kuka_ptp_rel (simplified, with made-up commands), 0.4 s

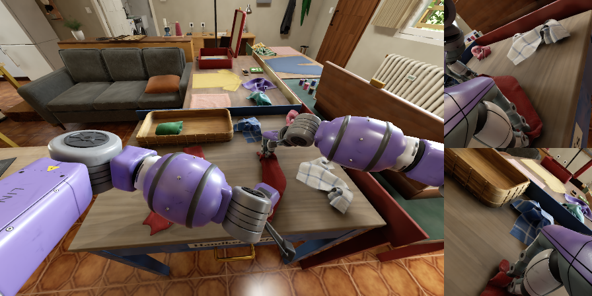R joints 97 56 -83 101 48 -53 48, 577 -222 823, 0 0 -100, 99 15 0, 0, tips 15 38 125, 25 49 125, 4 50 125, -13 47 122. L joints 105 9 -105 121 30 -74 80, 347 -141 823, 2 -1 -100, -73 68 -2, 0, tips 15 -36 125, 24 -49 125, 4 -49 126, -13 -47 121. Torso joints 385. Base. Head -5 45. Camera 182 -7 1266, 70 -6 -71, -9 -100 0

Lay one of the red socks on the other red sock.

R: PTP_REL {A1 2.87, A2 -0.43, A3 1.65, A4 2.46, A5 2.35, A6 -4.76, A7 0.06}
L: PTP_REL {A1 4.39, A2 1.45, A3 3.23, A4 2.61, A5 6.66, A6 -1.01, A7 -1.16}
L: GRIP(0.5)
L: SET_middle({middle_x 0.3, middle_y 1.0, middle_z 0.1})
